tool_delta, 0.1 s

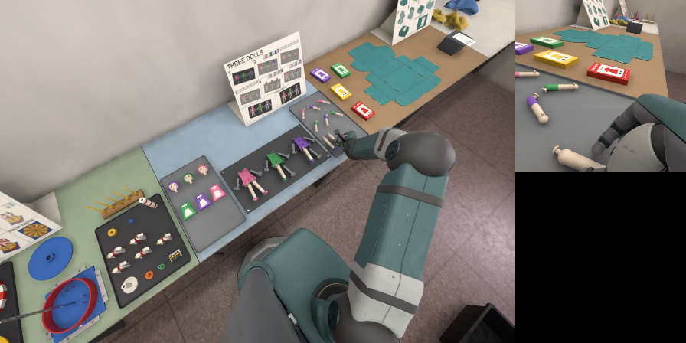R 395 775 522, -31 85 43, 82 2 57, 9, tips 15 30 124, 15 64 126, 6 43 74. Base. Head 53 66. Camera 1601, 0 91 41, 100 0 0

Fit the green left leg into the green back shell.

R496500506500500500499t500499500i500500500m500500500 B500500500 E500500
